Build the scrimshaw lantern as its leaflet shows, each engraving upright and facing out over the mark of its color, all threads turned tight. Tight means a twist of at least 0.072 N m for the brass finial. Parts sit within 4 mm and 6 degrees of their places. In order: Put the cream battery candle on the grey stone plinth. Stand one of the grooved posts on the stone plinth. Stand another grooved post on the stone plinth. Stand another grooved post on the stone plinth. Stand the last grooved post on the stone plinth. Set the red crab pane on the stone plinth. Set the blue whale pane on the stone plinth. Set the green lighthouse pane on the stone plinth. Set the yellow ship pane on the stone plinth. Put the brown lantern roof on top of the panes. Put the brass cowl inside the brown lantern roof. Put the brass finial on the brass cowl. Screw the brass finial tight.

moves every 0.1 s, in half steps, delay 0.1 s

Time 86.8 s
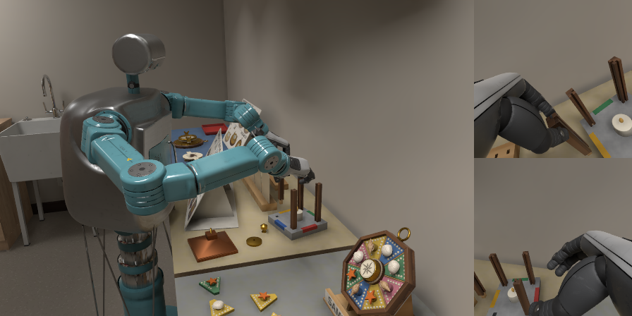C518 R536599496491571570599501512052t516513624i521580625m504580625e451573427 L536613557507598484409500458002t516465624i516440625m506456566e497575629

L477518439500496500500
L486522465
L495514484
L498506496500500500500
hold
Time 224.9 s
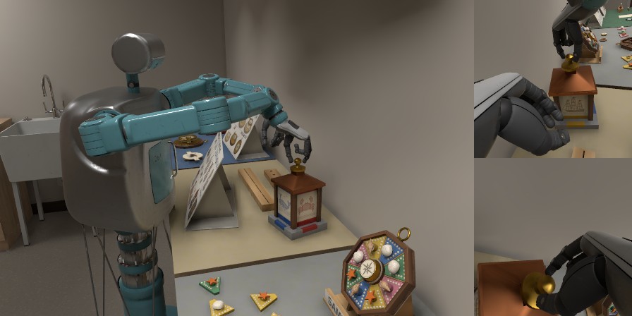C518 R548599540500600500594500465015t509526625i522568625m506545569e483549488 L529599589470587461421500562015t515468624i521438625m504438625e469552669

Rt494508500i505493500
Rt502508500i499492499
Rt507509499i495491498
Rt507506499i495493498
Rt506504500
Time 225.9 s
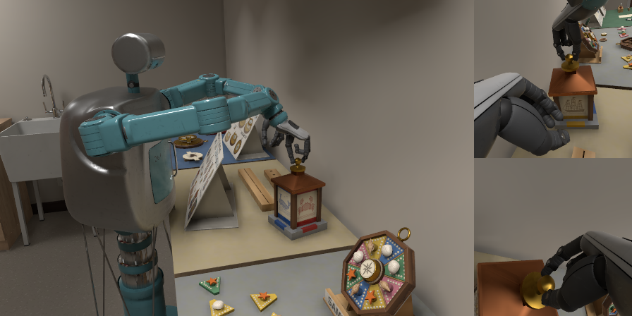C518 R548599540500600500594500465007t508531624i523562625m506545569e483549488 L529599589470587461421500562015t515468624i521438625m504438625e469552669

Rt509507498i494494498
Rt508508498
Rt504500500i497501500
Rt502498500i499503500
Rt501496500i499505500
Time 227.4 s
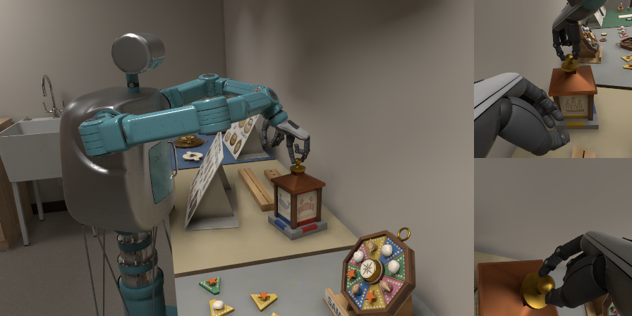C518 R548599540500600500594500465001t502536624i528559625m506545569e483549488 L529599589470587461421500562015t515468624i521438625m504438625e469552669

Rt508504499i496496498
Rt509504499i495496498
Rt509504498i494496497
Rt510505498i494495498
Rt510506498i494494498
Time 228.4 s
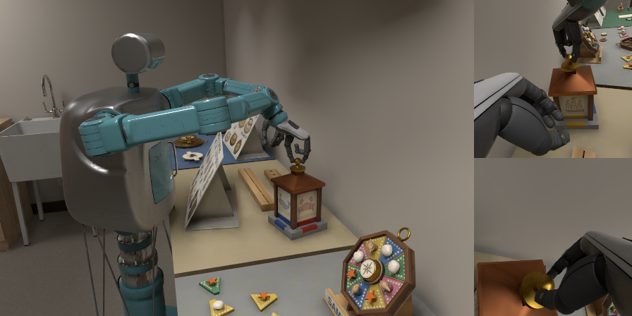C518 R548599539500600500594500465011t516529625i515565625m506545569e483549488 L529599589470587461421500562015t515468624i521438625m504438625e469552669

Rt495498500i505502500
Rt489502500i511499500
Rt485505500i513495500
Rt489507500i511493500
Rt496508499i504493499
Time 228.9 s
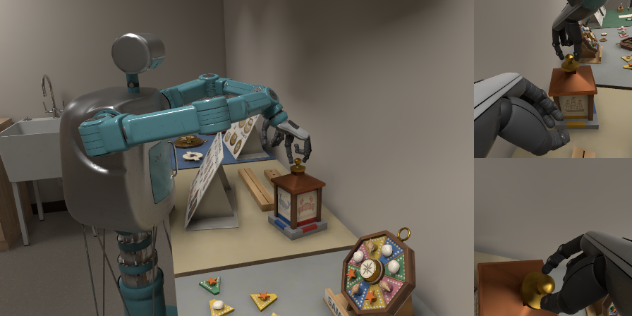C518 R548599540500600500594500465009t502530625i529564626m506545569e483549488 L529599589470587461421500562015t515468624i521438625m504438625e469552669

Rt503509499i498492499
Rt506509499i494491498
Rt507505500
Rt507504500i497495499
Rt507504499i496496498
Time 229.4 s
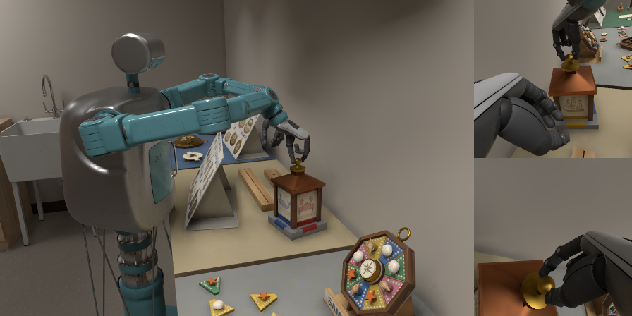C518 R548599540500600500594500465001t503535625i527559625m506545569e483549488 L529599589470587461421500562015t515468624i521438625m504438625e469552669

R500502500t507504499i495496498
Rt508504499i494496498
Rt509505498i494495498
Rt510506498i494494498
Rt510507498i495494498
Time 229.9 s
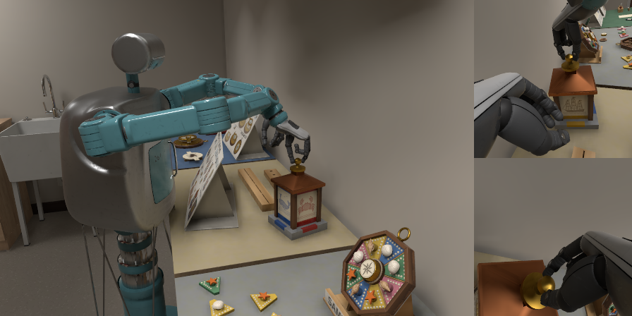C518 R548599540500600500594500465007t508531625i521563626m506545569e483549488 L529599589470587461421500562015t515468624i521438625m504438625e469552669

Rt509508498
Rt505500500i497501500
Rt504497500i498504500
Rt503496500i499505500
Rt498497500i503503500
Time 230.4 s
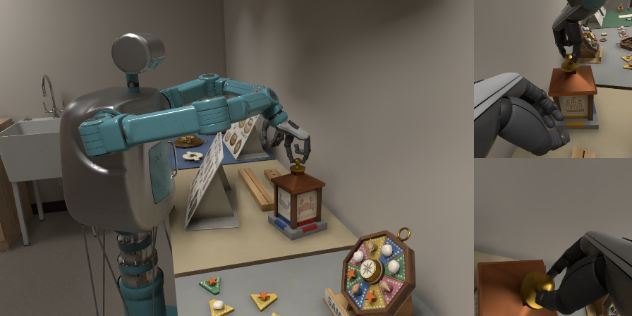C518 R548600540500600500594500465013t516527625i515567625m506545569e483549488 L529599589470587461421500562015t515468624i521438625m504438625e469552669

Rt492500500i509501500
Rt487504500i513496500
Rt487507500i513494500
Rt493507499i507493499
Rt500508499i500492499
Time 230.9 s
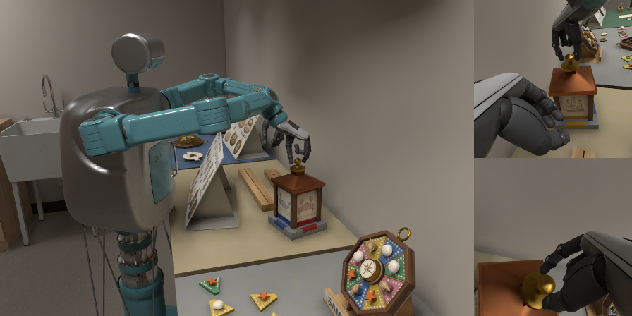C518 R548600540500600500594500465009t501530625i530564626m506545569e483549488 L529599589470587461421500562015t515468624i521438625m504438625e469552669

Rt505509499i495491498
Rt506508499i494492498
Rt507505500i496495499
Ri496496499
Rt509504499i496496498
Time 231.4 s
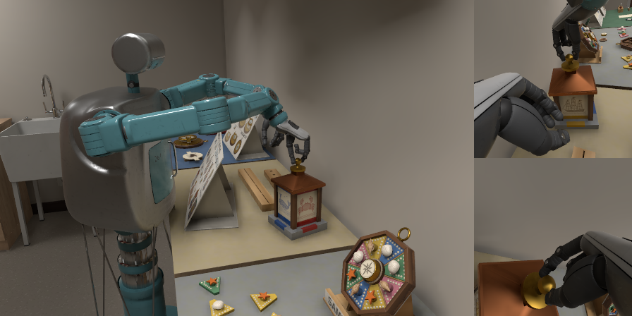C518 R548599540500600500594500465001t503535624i527559625m506545569e483549488 L529599589470587461421500562015t515468624i521438625m504438625e469552669

Rt510504499i495496498
Rt511504499i494496498
Rt512504498i494496498
Rt512505498i494495498
Rt512506498i495494498
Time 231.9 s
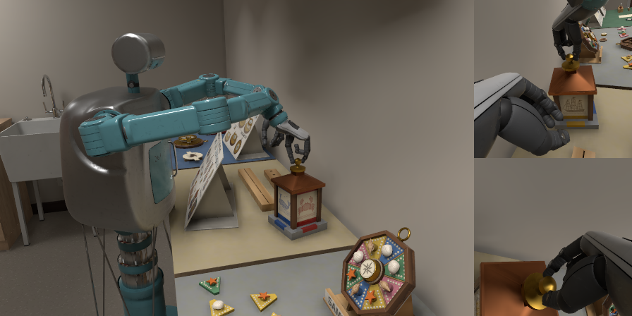C518 R549600540500600500594500465007t507531624i520562625m506545569e483549488 L529599589470587461421500562015t515468624i521438625m504438625e469552669

Rt509508498
Rt504504499i499497499
Rt501497500i499503500
Rt500494500i499507500
hold
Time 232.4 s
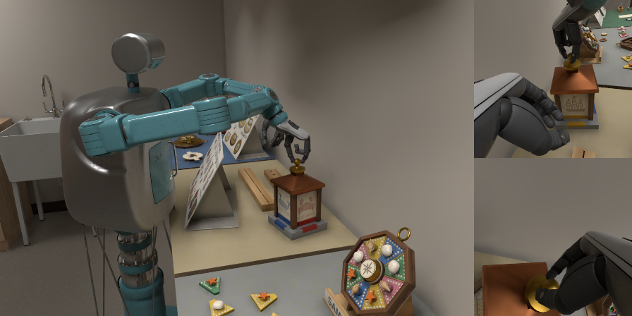C518 R549600540500600500594500465009t516530624i515564625m506545569e483549488 L529599589470587461421500562015t515468624i521438625m504438625e469552669

hold
hold
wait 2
Rt499499500m500499503
Rm500499504
Rm500499504
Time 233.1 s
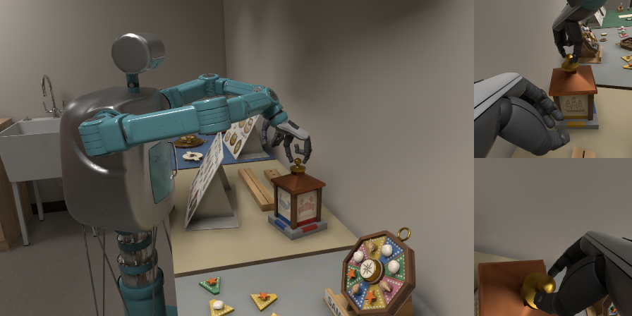C518 R548600540500600500594500465016t516526624i515569625m507544571e483549488 L529599589470587461421500562015t515468624i521438625m504438625e469552669

R500492500m500500502
R502478502m500500502e500504502
R502468502e500500504
R502466502e498494504
R502472502
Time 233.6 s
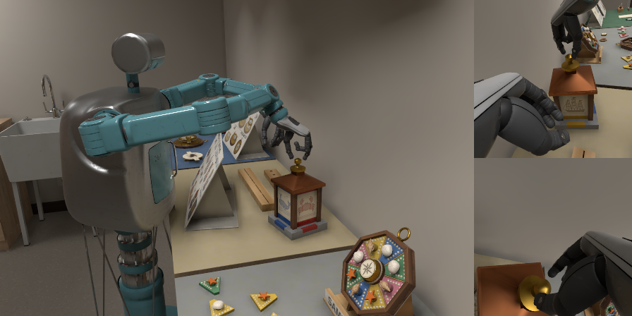C518 R549596540500600500594500465016t515525624i515569625m507543574e483549488 L529599589470587461421500562015t515468624i521438625m504438625e469552669

R500486500500500502500
hold
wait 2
Rt500499501i500501501
Rt499491502i500510502m499500510
Rt500481502i500522502m498514534
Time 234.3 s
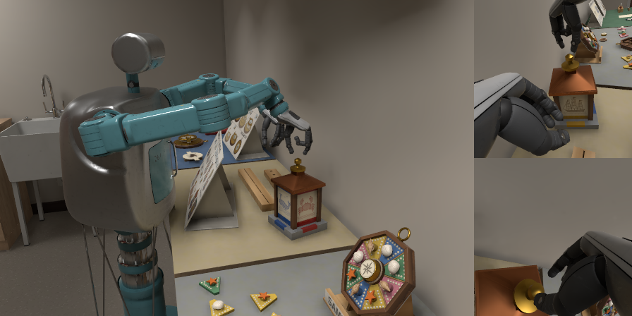C518 R549592540499600500594501465017t515525624i515570625m507543574e483548489 L529599589470587461421500562015t515468624i521438625m504438625e469552669

Rt500470500i502526500m496544548
Rt501475498i506522498m498558537
Rt500484497i505514497m500549515
Rt500491498i504508498
Rm501509500
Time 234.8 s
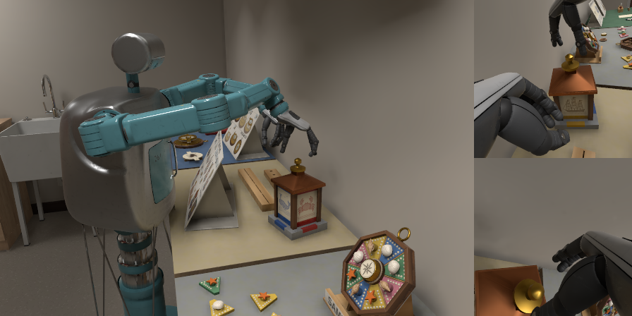C518 R549592540499600500594501465095t515492624i520603625m504601626e483548489 L529599589470587461421500562015t515468624i521438625m504438625e469552669

Rm500503500
hold
hold
R500502500500486500500t500510501i500495501m500495500
R500502500500472500500t500516501i500489501m500489500
R500502500500466500500t500515501i500488501m500488500
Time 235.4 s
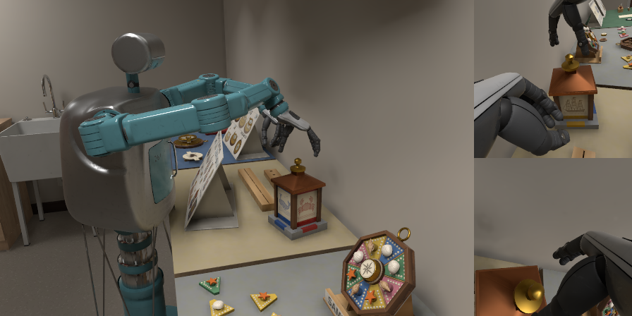C518 R549592540499600500596500471094t515493624i521602625m504603625e483548486 L529599589470587461421500562015t515468624i521438625m504438625e469552669

R500502500500466500500t500513500i500489500m500488500
R498502500500466500500t500513500i500489500m500488500
R498502500500464500500t500514500i500489500m500488500
R500508498502464500500t500513500i500489500m500488500
R500514500502466500500t500509500i500489500m500488500
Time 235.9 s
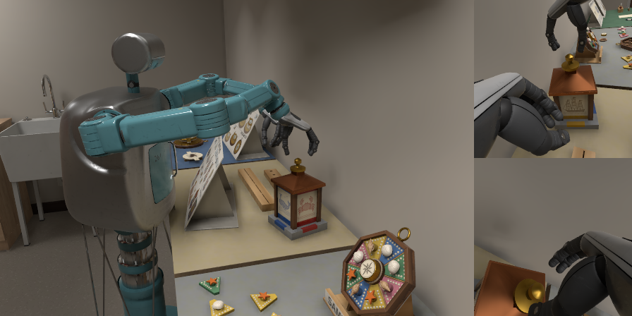C518 R549593540500600500600500504052t515516624i521583626m504583625e482550478 L529599589470587461421500562015t515468624i521438625m504438625e469552669

R500520500500470500500t500502500i500490500m500489500
R500524500500474500500t500501500i500494500m500495500
R500524500500476500500i500498500m500499500
R500524500500478500500t500506499i500497499m500499499
R498516500t500499500i500499500m500499500
